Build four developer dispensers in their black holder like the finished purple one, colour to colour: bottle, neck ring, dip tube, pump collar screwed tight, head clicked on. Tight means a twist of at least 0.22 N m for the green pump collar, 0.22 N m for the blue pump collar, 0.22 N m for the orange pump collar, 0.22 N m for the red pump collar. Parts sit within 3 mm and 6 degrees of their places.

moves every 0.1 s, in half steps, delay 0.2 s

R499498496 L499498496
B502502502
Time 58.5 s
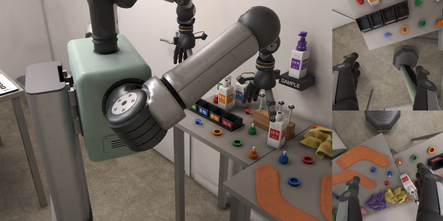C529 R577648519500600500469500595126t500425645i523574647m500574647r477574647e549558450 L516641602499600500531500405126t500576645i523426647m500426647r477426647e444546599

B506508509
B511516518
B516525527
B521533534
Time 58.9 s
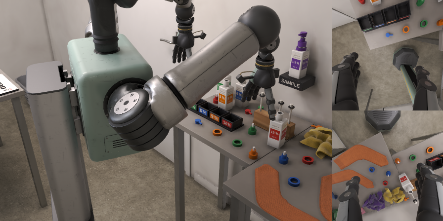C529 R577647523500600500468500595126t500425645i523574647m500574647r477574647e550558453 L514640604499600500532500405126t500576645i523426647m500426647r477426647e443546600

B526539541
B530545548
B532550554
B534554557
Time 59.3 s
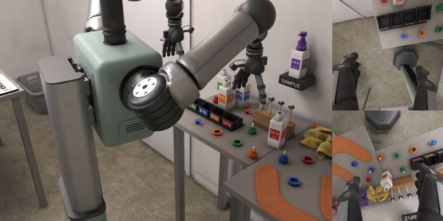C529 R574648555500600500457500590126t500425645i523574647m500574647r477574647e554558480 L503641630499600500543500410126t500576645i523426647m500426647r477426647e434546615

B535557560
B535557560
B535556560
B536556561
